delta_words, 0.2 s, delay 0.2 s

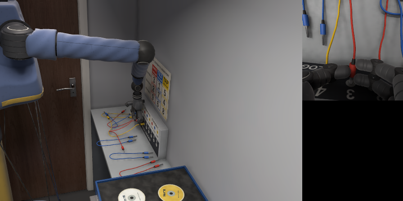R -31 1071 1801, 5 100 2, -36 0 93, 6, tips 0 -15 158, 15 14 159, -15 13 159. Base. Camera 1144, 3 45 89, 100 -6 0

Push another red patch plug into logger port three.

R right 5 down 1 away 2 tipright 1 close 6t500508495i500494497m500494496 B500500500
